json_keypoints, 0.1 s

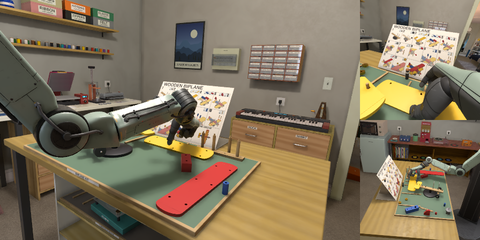R 408 -612 59, 47 12 -87, 51 -85 16, 37, tips 20 18 149, 19 94 150, 8 53 90, -14 48 80. Base. Camera -401 -254 332, 89 -41 -22, -41 -91 5
{"arm": {"points": [351.2, -626.7, 164.0, 393.7, -587.8, 55.0, 422.4, -635.8, 63.8], "thumb": [19.7, 17.8, 148.6], "index": [19.1, 94.4, 150.2], "middle": [8.1, 52.5, 89.9], "ring": [-13.8, 48.3, 79.8]}, "base": [0.0, 0.0, 0.000]}

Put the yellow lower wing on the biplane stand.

{"arm": {"points": [351.2, -626.7, 164.0, 393.8, -587.9, 55.0, 422.4, -635.6, 63.7], "thumb": [19.6, 17.9, 148.6], "index": [19.0, 94.3, 150.2], "middle": [8.0, 52.1, 89.3], "ring": [-13.8, 48.3, 79.9]}, "base": [-0.1, 0.0, 0.000]}
